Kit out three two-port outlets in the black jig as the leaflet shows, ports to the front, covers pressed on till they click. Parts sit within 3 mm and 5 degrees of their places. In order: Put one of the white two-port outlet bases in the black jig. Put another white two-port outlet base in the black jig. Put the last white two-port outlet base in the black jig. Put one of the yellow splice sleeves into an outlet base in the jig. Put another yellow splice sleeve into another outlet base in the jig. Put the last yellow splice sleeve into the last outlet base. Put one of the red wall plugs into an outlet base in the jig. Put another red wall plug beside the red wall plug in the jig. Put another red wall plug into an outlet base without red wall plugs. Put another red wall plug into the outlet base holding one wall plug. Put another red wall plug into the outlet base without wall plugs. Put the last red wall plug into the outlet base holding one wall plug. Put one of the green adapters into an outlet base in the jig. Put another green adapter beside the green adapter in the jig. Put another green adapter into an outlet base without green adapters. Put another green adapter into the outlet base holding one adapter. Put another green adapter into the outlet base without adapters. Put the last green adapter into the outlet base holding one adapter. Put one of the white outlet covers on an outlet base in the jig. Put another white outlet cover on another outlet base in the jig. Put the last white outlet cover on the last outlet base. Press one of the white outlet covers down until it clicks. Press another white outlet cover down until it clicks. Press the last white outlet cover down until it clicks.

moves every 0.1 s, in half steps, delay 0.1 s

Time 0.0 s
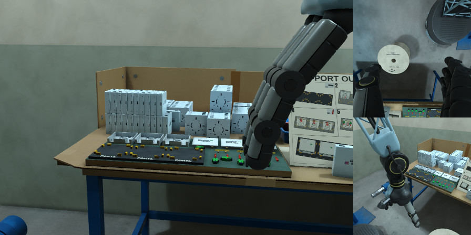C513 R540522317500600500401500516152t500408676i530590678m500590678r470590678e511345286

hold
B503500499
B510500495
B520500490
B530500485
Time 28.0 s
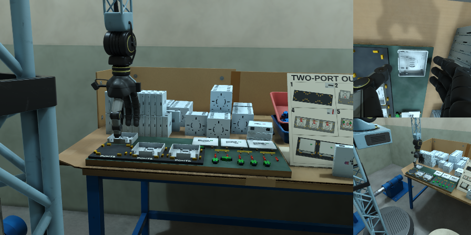C513 R453568516501600506513494599101t500436676i530561678m500561678r470561678e450384490

hold
hold
hold
R500504500
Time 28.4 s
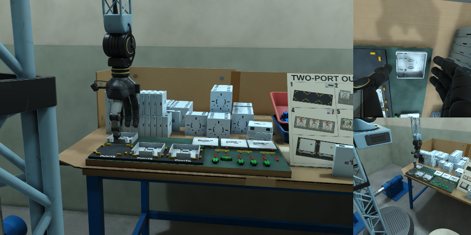C513 R453569517501600506513494599101t500436676i530561678m500561678r470561678e449386490

R501508501
R501510501
R500510500
R499512499
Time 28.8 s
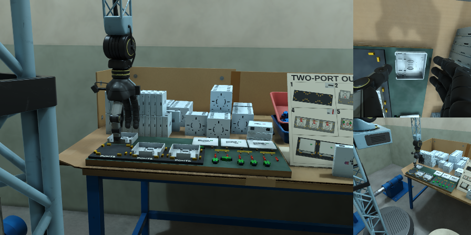C513 R453570517501600506513494599101t500436676i530561678m500561678r470561678e449387491

R499512499
R500512500
R500510500
R500510500
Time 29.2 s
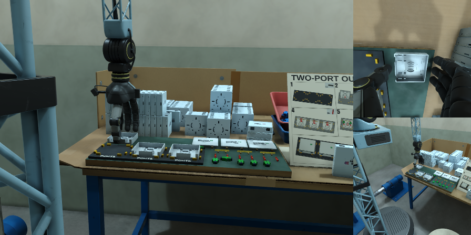C513 R453573517501600506513494599101t500436676i530561678m500561678r470561678e449390491

R500510500
R500510500
R501506499
R500500500
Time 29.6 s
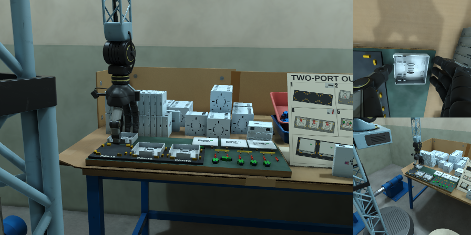C513 R453575517501600506513494599102t500436676i530561678m500561678r470561678e449392492

hold
hold
R501500499
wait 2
Rt500502500i500499500m500499500r500499500
Rt500505500i500495500m500495500r500496500
Rt500506500
Rt500505500i500495500m500495500r500495500
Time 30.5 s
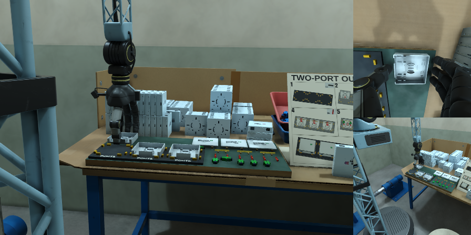C513 R453575517501600506513494599100t500437676i530560678m500560678r470560678e449392492

Ri500495500m500495500r500495500
Rt500503500i500495500m500495500r500495500
Rt500503500i500495500m500495500r500495500
Rt500504500i500495500m500495500r500495500
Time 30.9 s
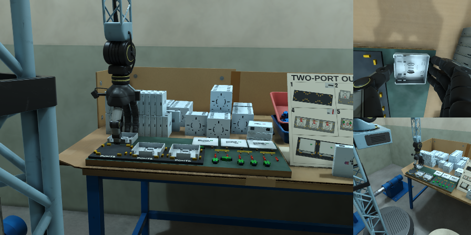C513 R453575517501600506513494599090t500441676i530554678m500554678r470554678e449392492

Rt500504500i500495500m500495500r500495500
Rt500505500i500495500m500495500r500495500
Rt500501500i500495500m500499500r500495500
Rt500503500i500499500m500499500r500499500
Rt500507500i500498500m500498500r500498500
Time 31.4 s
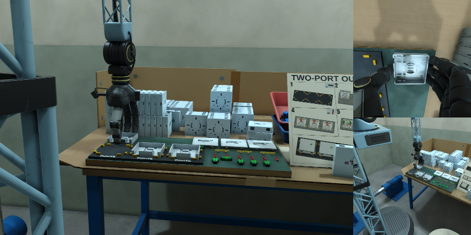C513 R453575517501600506513494599083t500443676i530549678m500549678r470549678e449392492

Rt500511500i500497500m500496500r500497500
hold
R500496500t500511500i500495500m500495500r500495500
R500490500
R500482497
R501474493r500494499
R501474479
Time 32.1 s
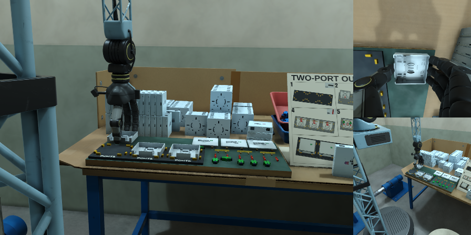C513 R453573517501600506513494599082t500444676i530549678m500549678r470549679e449390491

R499480458
R497490434
R496496414
R496500403
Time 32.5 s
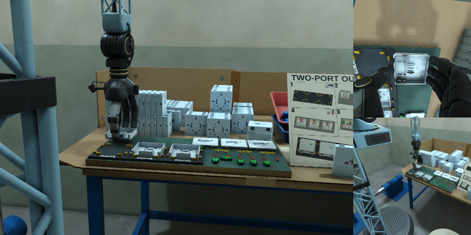C513 R453569508501600506513494599082t500444676i530549678m500549678r470549678e452385490

R497500401
R496500417
R497502436
R499506460
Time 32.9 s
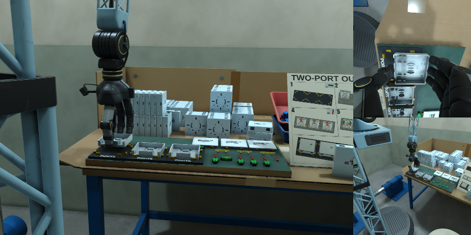C513 R452568488501600507513493599082t500444676i530549678m500549678r470549678e458384489

R501508482
R500506494
R500502500
hold
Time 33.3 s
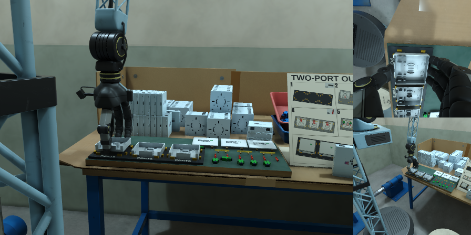C513 R451570483501600506513494599082t500444676i530549678m500549678r470549678e460386489

hold
R500500500
R500504500500500503500
R500508500
R500512500
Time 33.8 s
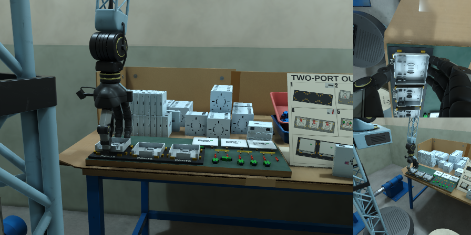C513 R451570483500600506513494599082t500444676i530549678m500549678r470549678e461386489

R500512500
R500510500
R500508500
hold
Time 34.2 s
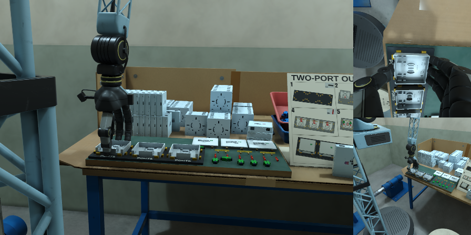C513 R451572483499600506513494599082t500444676i530549678m500549678r470549678e462389490

R500500500
hold
R500500500
hold
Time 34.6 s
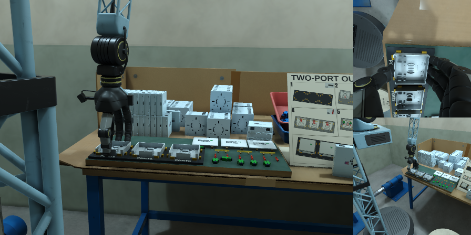C513 R451573483500600506513494599082t500444676i530549678m500549678r470549678e461389490

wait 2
Rt500509500r500495500
Rt500502502i500507501m500501501r500507502
Rt500487505i500532500m500511503r500528501
Rt500471502i500556491m500529502r500553493
Rt500467500i500563481m500533500r500558485
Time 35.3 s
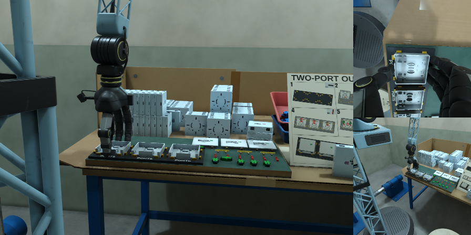C513 R451572483500600506513494599085t500444678i530558680m500552679r470557680e461388490

Rt500471496i500546478m500525498r500542483
Rt500486497i500523485m500516497r500524486
Rt500493498i500508493m500509498r500515489
Rt500495498
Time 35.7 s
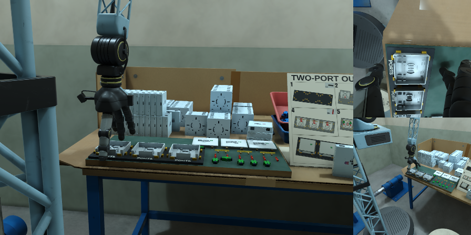C513 R451573483500600506513494599151t500411677i530619662m500585679r470615665e462389490

Rt500499499i500506495m500499500
R500498500t500504499m500494500r500502498
R500494500t500508500m500490500
R500488500t500510499m500490499
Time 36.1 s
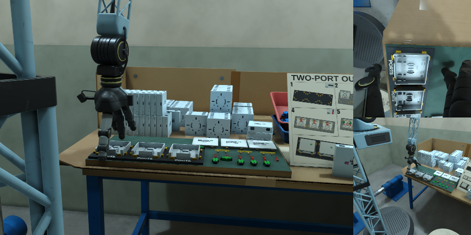C513 R451573483500600506513494599152t500410676i530622659m500587679r470624657e462389490

R500484500t500511499m500490499
R500480500t500509500m500490500
R501476499500498500500t500508500m500489500
R506476500499494501500t500506500m500489500
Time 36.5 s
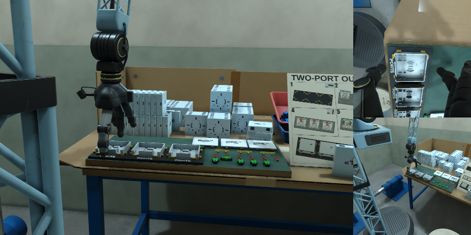C513 R451570483500600506513494599129t500422676i530624657m500574678r470625657e461386489

R513480501500490503500t500506500m500488500
R523486502500486503500t500507500m500488500
R533492503499480504500t500508500m500488500
R543496504499476504500t500509500m500488500
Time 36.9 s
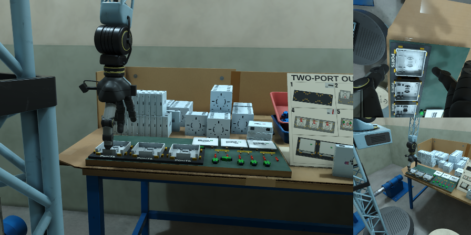C513 R454565483498600506506494600109t500429676i530624657m500561678r470625657e465381487

R550498506500474506500t500509500m500488500
R553500506500474506500t500509500m500488500
R554500504497474506500t500509499m500488500
R553500506497474506500t500510499m500488500
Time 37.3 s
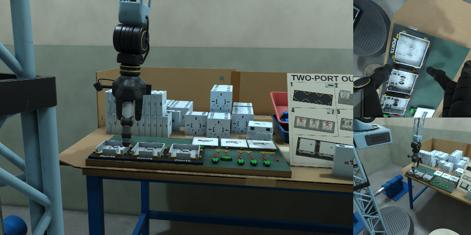C513 R464565484493600505487494599085t500438676i530624657m500547678r470625657e479380484

R551500507499474504500t500510500m500488500
R553500506499474504500t500510500m500488500
R553500506496474504500t500510500m500494500
R553500506496474504500t500511500m500495500
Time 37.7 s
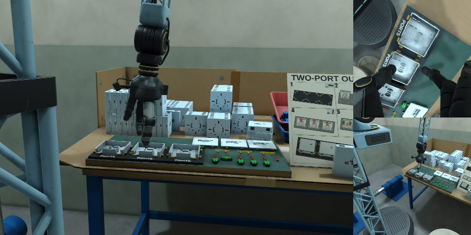C513 R475565485489599501468495595061t500448676i530624657m500533678r470625657e492381479

R554500507499474504500t500512500m500496500
R554500507499474504500t500512500
R553498506496474504500t500512500
R553498506494474503500t500508500
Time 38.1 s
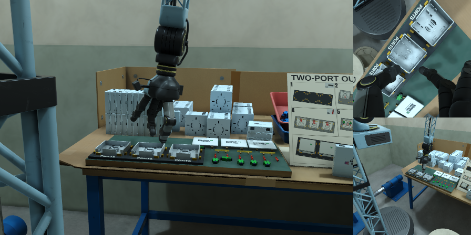C513 R486565486486599496450496586043t500460676i530624657m500527678r470625657e505382473

R553500506497474503500t500502499i500499500m500495498r500498501
R553500506497474503500t500501500i500500499m500499500r500501500
R554500504496474502500t500504500m500501500r500501500
R551500507496474502500t500502500i500503497m500499500r500501500
